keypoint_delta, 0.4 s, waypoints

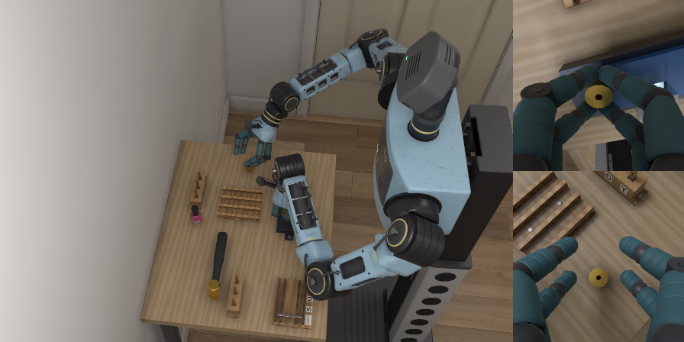R -28 1527 1098, -51 77 -40, -61 0 79, 36, tips 19 -26 131, 19 26 131, -19 30 131, -19 -30 131. L 87 1553 922, 0 100 0, 40 1 92, 0, tips 19 7 131, 19 -7 131, -19 -8 131, -19 8 132. Base. Camera 1606, 0 82 57, 100 0 0

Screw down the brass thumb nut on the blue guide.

R500500500t500500500i500501500m500500500r500500500 L499500500511499484488499516t500474483i500537471m500540471r500461469 B500500500
